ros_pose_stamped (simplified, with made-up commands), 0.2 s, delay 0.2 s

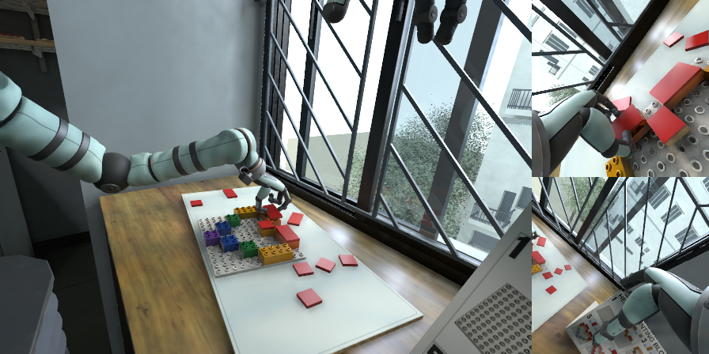R 470 -171 402, 0 0 -100, 100 0 0, 81, tips 13 -10 103, 18 89 104, 3 90 105. L 622 217 42, 0 1 -100, -99 12 0, 17, tips 14 -19 91, 14 -58 92, 6 -37 54. Camera 296 -316 356, 47 82 -33, 88 -48 5
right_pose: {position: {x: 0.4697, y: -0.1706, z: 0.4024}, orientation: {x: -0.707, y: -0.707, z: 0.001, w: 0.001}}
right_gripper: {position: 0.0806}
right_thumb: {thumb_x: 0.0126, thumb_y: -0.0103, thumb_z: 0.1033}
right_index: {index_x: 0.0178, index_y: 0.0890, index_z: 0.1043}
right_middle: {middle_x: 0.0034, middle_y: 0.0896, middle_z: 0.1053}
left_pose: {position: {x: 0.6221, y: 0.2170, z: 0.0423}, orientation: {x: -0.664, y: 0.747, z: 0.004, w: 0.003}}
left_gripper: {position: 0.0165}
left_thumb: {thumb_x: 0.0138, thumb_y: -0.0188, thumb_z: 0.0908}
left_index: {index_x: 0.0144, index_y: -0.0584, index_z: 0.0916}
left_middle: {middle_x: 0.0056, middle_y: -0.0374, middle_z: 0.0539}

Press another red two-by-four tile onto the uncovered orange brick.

right_pose: {position: {x: 0.4691, y: -0.1703, z: 0.4026}, orientation: {x: -0.707, y: -0.707, z: 0.001, w: 0.001}}
left_pose: {position: {x: 0.6224, y: 0.2168, z: 0.0371}, orientation: {x: -0.664, y: 0.748, z: 0.003, w: 0.004}}
left_gripper: {position: 0.0013}
left_thumb: {thumb_x: 0.0138, thumb_y: -0.0212, thumb_z: 0.0898}
left_index: {index_x: 0.0142, index_y: -0.0536, index_z: 0.0901}
left_middle: {middle_x: 0.0057, middle_y: -0.0375, middle_z: 0.0538}
